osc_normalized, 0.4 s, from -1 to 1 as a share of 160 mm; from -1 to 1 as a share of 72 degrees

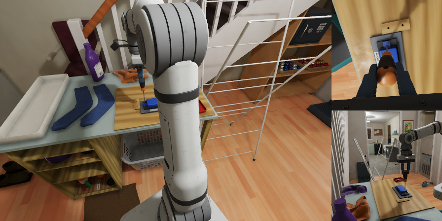R 551 -114 197, -1 -1 -100, 90 -45 0, 27. Camera -8 107 567, 60 -38 -70, -53 -85 0

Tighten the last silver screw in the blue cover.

[0.003, 0.006, 0.053, 0.000, 0.002, 0.084, 0.68]
